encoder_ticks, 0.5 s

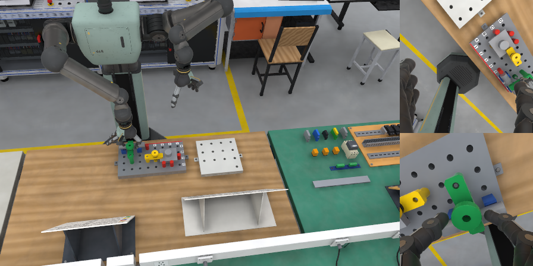R joints 108 -6 -128 90 -50 17 -66, 490 54 122, 0 0 -100, -31 -95 0, 47, tips 0 -33 145, 23 103 129, 0 32 146, -23 102 129. L joints 152 58 -135 127 -82 29 -75, 405 331 353, 0 0 -100, 72 -69 0, 126, tips 0 76 145, 23 -74 147, 0 -74 147, -23 -74 147. Torso joints 791. Base. Camera 1481 222 1379, -63 11 -77, 13 99 4
3273,1980,595,3072,1476,2245,1302,47,0,-33,145,23,103,129,0,32,146,-23,102,129,3782,2712,509,3494,1113,2382,1191,126,0,76,145,23,-74,147,0,-74,147,-23,-74,147,791,0,0,2048

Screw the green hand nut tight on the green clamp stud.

3282,1975,586,3073,1488,2253,976,19,0,-15,141,23,98,134,0,6,140,-23,98,133,3783,2712,510,3493,1112,2383,1191,126,0,76,145,23,-74,147,0,-74,147,-23,-74,147,790,0,0,2048
